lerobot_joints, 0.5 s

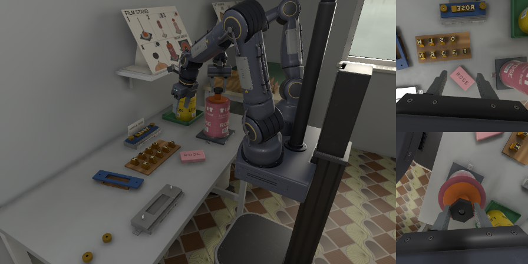R joints -24 19 2 106 -21 66 93, 394 -104 254, 0 0 -100, 84 55 0, 46. L joints -26 13 -11 114 -27 45 24, 434 158 244, 28 -4 -96, -11 -99 0, 60. Torso joints 543. Base. Camera -169 988 689, 46 -75 -48, -85 -53 2
{"right_j1.pos": -23.5, "right_j2.pos": 19.3, "right_j3.pos": 1.9, "right_j4.pos": 105.7, "right_j5.pos": -20.7, "right_j6.pos": 65.5, "right_j7.pos": 92.6, "right_grip.pos": 42, "left_j1.pos": -25.9, "left_j2.pos": 12.8, "left_j3.pos": -11.1, "left_j4.pos": 114.3, "left_j5.pos": -26.9, "left_j6.pos": 44.8, "left_j7.pos": 24.1, "left_grip.pos": 55, "t1.pos": 542.5, "forward.pos": 0.0, "left.pos": 0.0, "turn_left.pos": 0.0}

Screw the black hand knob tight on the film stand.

{"right_j1.pos": -23.5, "right_j2.pos": 19.3, "right_j3.pos": 1.6, "right_j4.pos": 105.5, "right_j5.pos": -20.5, "right_j6.pos": 65.6, "right_j7.pos": 93.9, "right_grip.pos": 57, "left_j1.pos": -25.9, "left_j2.pos": 12.8, "left_j3.pos": -11.1, "left_j4.pos": 114.3, "left_j5.pos": -26.9, "left_j6.pos": 44.8, "left_j7.pos": 24.1, "left_grip.pos": 55, "t1.pos": 542.5, "forward.pos": 0.0, "left.pos": -0.2, "turn_left.pos": 0.0}
